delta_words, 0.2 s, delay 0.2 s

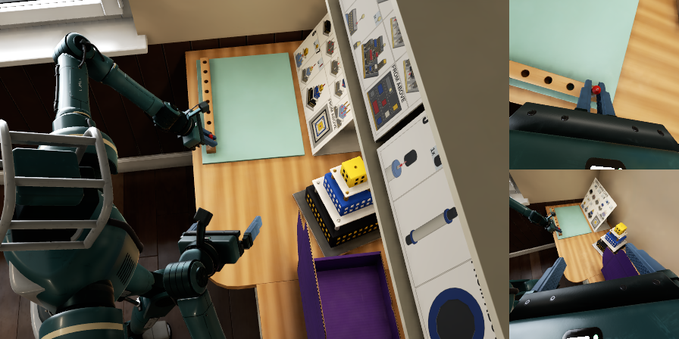R -67 1108 526, 32 56 77, 93 -33 -15, 110. L -154 1572 1029, 56 82 12, 19 1 -98, 11. Base. Camera 1623, -1 86 51, 100 1 0

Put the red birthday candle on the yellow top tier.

R right 0 L up 7 near 3 tipnear 1 close 3 B500500500
